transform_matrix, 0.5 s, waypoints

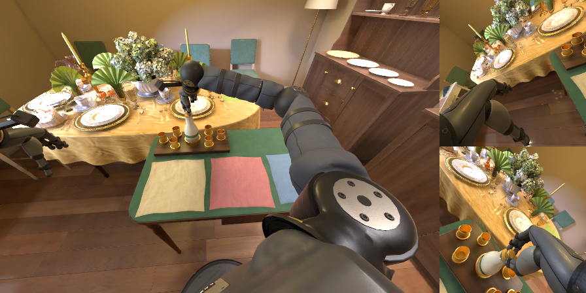R 653 -291 1007, 4 -3 -100, 97 -25 5, 12, tips 15 32 124, 23 61 125, 5 59 125, -10 43 56, -22 42 51. L 640 160 1023, 0 0 -100, -97 26 0, 96, tips 15 12 123, 21 -106 124, 4 -106 125, -13 -107 122, -28 -104 102. Base. Head -38 45. Camera 114 -50 1357, 56 -43 -71, -61 -79 0
right matrix: 0.246 0.968 0.043 0.653 0.969 -0.245 -0.025 -0.291 -0.014 0.048 -0.999 1.007; gripper: 0.012; thumb: 0.015 0.032 0.124; index: 0.023 0.061 0.125; middle: 0.005 0.059 0.125; ring: -0.010 0.043 0.056; little: -0.022 0.042 0.051
left matrix: -0.258 -0.966 -0.002 0.640 -0.966 0.258 -0.004 0.160 0.005 0.001 -1.000 1.023; gripper: 0.096; thumb: 0.015 0.012 0.123; index: 0.021 -0.106 0.124; middle: 0.004 -0.106 0.125; ring: -0.013 -0.107 0.122; little: -0.028 -0.104 0.102
base: 0.000 0.000 0.000
head: -0.662 0.786

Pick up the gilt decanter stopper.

right matrix: 0.245 0.969 0.035 0.653 0.970 -0.244 -0.020 -0.291 -0.011 0.039 -0.999 0.999; gripper: 0.000; thumb: 0.018 0.062 0.112; index: 0.020 0.043 0.118; middle: 0.005 0.047 0.119; little: -0.021 0.041 0.051
left matrix: -0.251 -0.968 0.003 0.641 -0.968 0.251 0.002 0.159 -0.003 -0.002 -1.000 1.023
